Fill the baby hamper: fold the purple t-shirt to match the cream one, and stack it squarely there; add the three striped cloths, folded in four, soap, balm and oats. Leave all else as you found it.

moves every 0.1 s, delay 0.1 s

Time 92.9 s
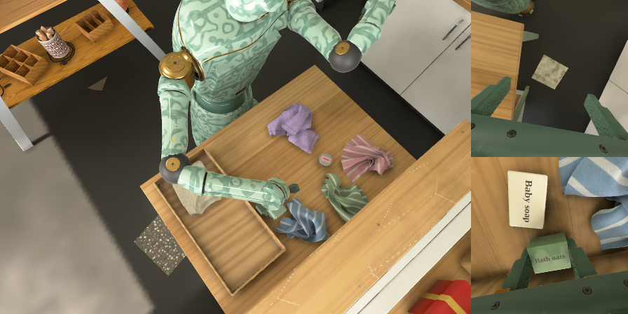C571 R524755288500600500562500421049e454696307 L617706445499600500579501561110e579676390

R500503500
R500502500
hold
R500499500
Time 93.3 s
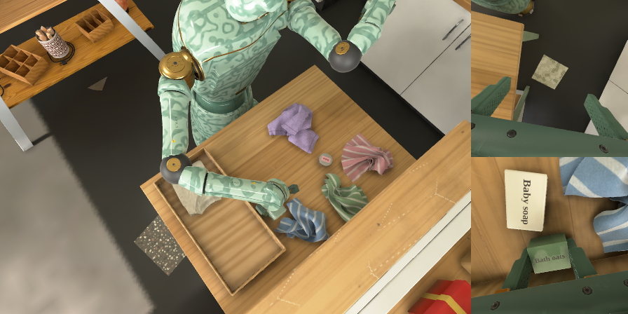C571 R525757288500600500562500421049e454697307 L617706445499600500579501561110e579676390

hold
hold
R499499501
hold
hold
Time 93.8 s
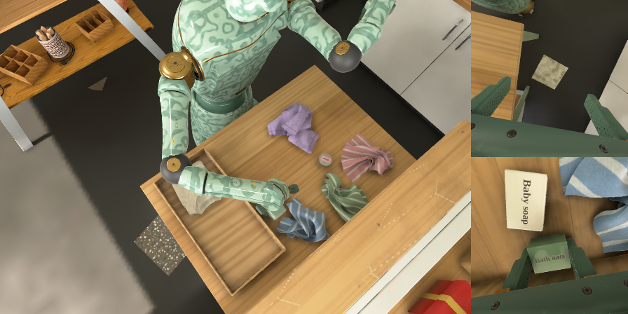C571 R524757288500600500562500421049e454697307 L617706445499600500579501561110e579676390

R500499500500500500510
R500500500500500500508
hold
hold
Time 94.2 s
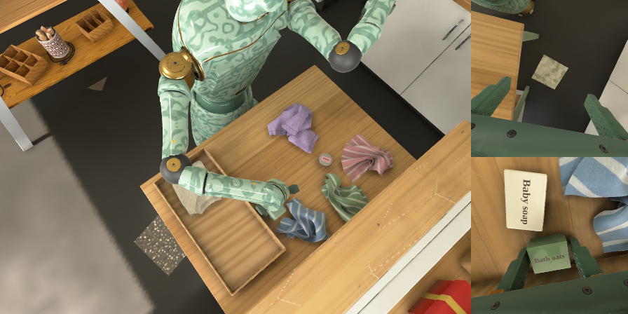C571 R525757288500600500562500421057e454697307 L617706445499600500579501561110e579676390

R499499501500500500513
hold
hold
R500492500
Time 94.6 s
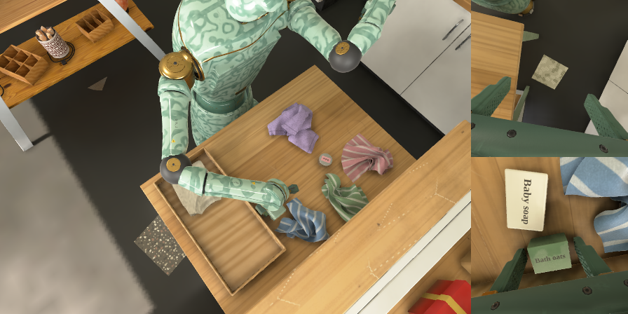C571 R524757288500600500562500421070e454697307 L617706445499600500579501561110e579676390

R500481500
R500471501
R499466501500500500497
R499469502500496500500
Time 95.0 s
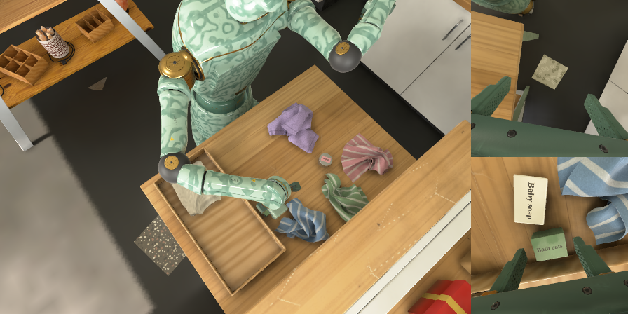C571 R524746288501600500562499421068e454691306 L617706445499600500579501561110e579676390

R498476505500490501500
R497482509500486501500
R495484514500484500500
R494486518500484500500
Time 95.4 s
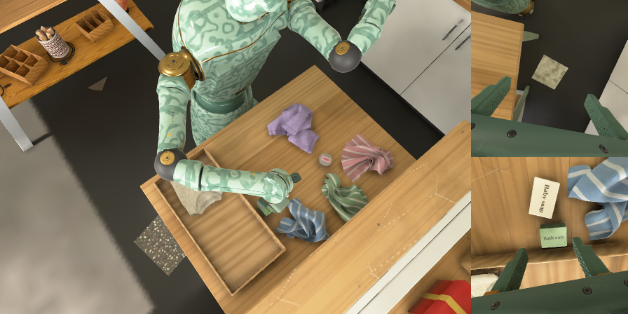C571 R523738292500600499575499434067e452685307 L617707445499600500579501561110e579676390

R493487522501485500496
R492488524501485501500
R492489526500484501500
R491490527500484500500
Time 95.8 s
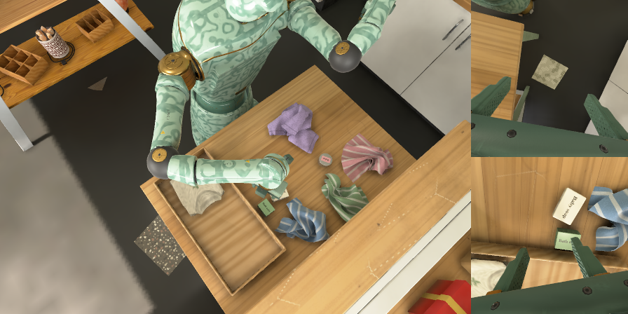C571 R520733301500600500589500453063e448682307 L617706445499600500579501561110e579676390

R491491527501485500497
R492491526501485500500
R493491524500485501500
R493492523500485501500
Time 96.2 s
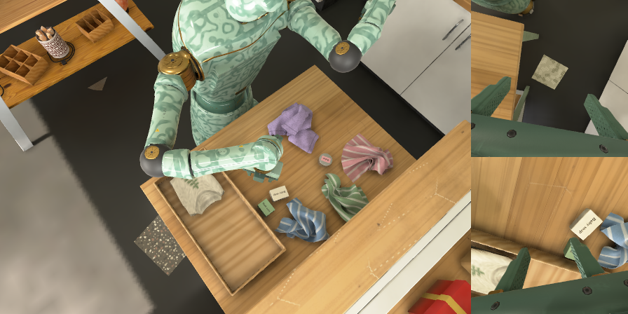C571 R517729311500600500596500472060e445680307 L617706445499600500579501561110e579676390

R493492522501485500497
R493492521501485500500
R493492521500486500500
R494492522500486500500
